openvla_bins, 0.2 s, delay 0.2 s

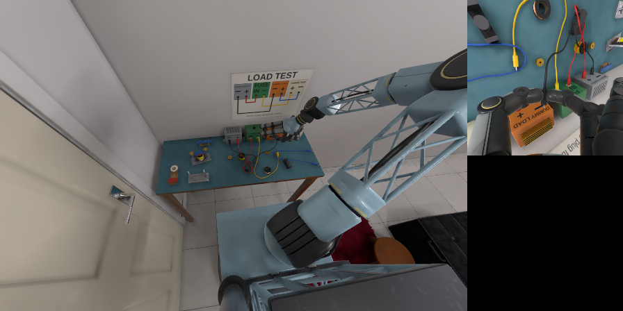R 258 -102 975, -49 45 75, -87 -33 -37, 4, tips 0 -16 157, 30 124 158, 0 12 160, -30 118 163. Camera 1664, 0 -56 -83

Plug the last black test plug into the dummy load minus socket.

127 132 146 127 122 123 0 128 128 128 128 128 128 128 128 128 128 128 128
